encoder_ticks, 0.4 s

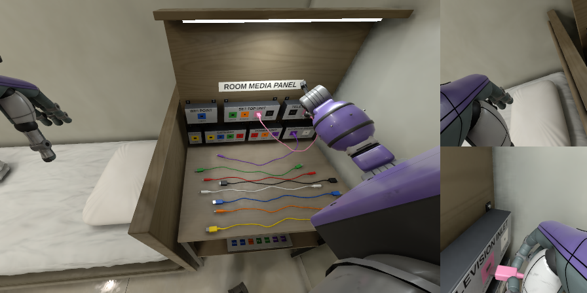R joints 28 56 7 89 8 -87 112, 444 -649 991, 47 -24 -85, -37 -93 6, 4, tips 17 33 107, 19 59 110, 6 45 62, -10 44 55. L joints 98 45 -50 122 63 -107 61, 468 152 1187, 0 0 -100, -100 0 0, 96, tips 15 12 123, 21 -106 124, 4 -106 125, -13 -107 122. Torso joints 483. Base. Head -27 46. Camera 130 -36 1376, 62 -31 -72, -45 -89 0
2367,2688,2128,3062,2140,1056,3317,4,17,33,107,19,59,110,6,45,62,-10,44,55,3164,2560,1482,3432,2765,825,2737,96,15,12,123,21,-106,124,4,-106,125,-13,-107,122,483,0,0,2048,1744,2569

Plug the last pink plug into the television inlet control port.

2434,2663,2087,3029,2090,991,3361,0,18,47,99,21,43,99,6,45,62,-10,44,55,3164,2560,1483,3432,2765,825,2738,96,15,12,123,21,-106,124,4,-106,125,-13,-107,122,483,0,0,2048,1744,2569
